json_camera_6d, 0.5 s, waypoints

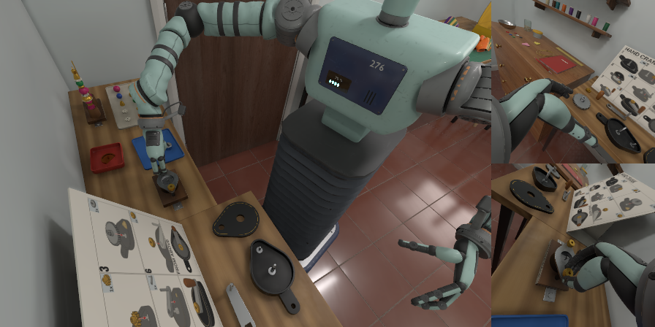R -234 10 684, -8 64 77, 10 77 -63, 10, tips 12 28 104, 20 51 105, 5 50 105. L 307 200 450, -92 15 37, 6 -86 50, 81, tips 13 10 103, 18 -89 104, 3 -89 105. Base. Camera 601, 8 -65 -76
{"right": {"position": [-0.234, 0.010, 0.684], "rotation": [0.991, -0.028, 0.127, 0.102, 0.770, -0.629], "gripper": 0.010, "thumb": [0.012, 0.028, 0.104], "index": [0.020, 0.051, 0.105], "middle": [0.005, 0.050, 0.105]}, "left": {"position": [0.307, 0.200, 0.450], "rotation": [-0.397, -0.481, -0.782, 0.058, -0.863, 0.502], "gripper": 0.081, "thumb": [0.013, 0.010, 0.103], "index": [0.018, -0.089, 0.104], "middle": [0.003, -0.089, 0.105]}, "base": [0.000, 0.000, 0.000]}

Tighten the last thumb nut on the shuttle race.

{"right": {"position": [-0.234, 0.011, 0.684], "rotation": [0.659, 0.602, -0.451, -0.749, 0.470, -0.468], "gripper": 0.000, "thumb": [0.014, 0.039, 0.100], "index": [0.019, 0.046, 0.103], "middle": [0.005, 0.046, 0.103]}, "left": {"position": [0.306, 0.200, 0.450], "rotation": [-0.398, -0.481, -0.781, 0.057, -0.863, 0.502], "gripper": 0.081, "thumb": [0.013, 0.010, 0.103], "index": [0.018, -0.089, 0.104], "middle": [0.003, -0.089, 0.105]}, "base": [0.000, 0.000, 0.000]}
